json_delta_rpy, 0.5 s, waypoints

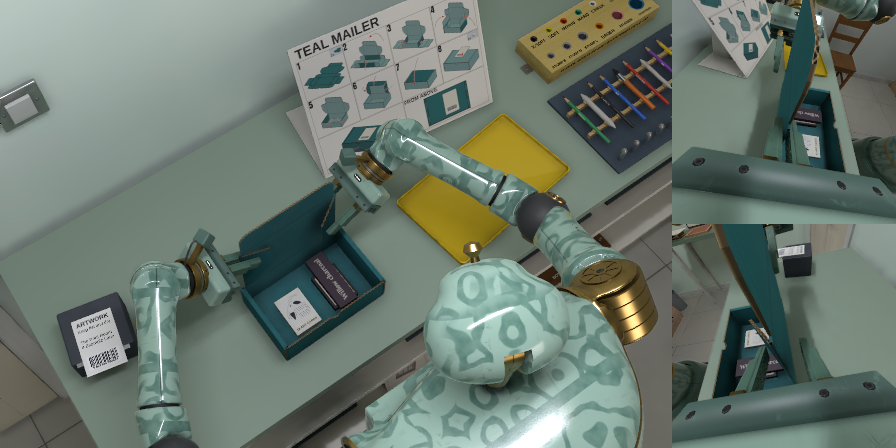R 527 -68 144, -1 83 -56, 100 3 4, 44. L 522 98 173, 1 -84 -55, -100 1 -4, 6. Base. Camera -100 333 1570, 38 -26 -89, -57 -82 -1

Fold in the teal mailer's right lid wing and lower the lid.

{"right": {"position": {"x": 1.1, "y": -0.4, "z": -0.4}, "rotation": {"roll": 0.2, "pitch": 0.2, "yaw": -0.9}, "grip": 0.32}, "left": {"position": {"x": -0.4, "y": -0.5, "z": -5.2}, "rotation": {"roll": 0.8, "pitch": 0.1, "yaw": -0.2}, "grip": 0.05}, "base": {"forward": 0.0, "left": 0.1, "turn_left": 0.0}}
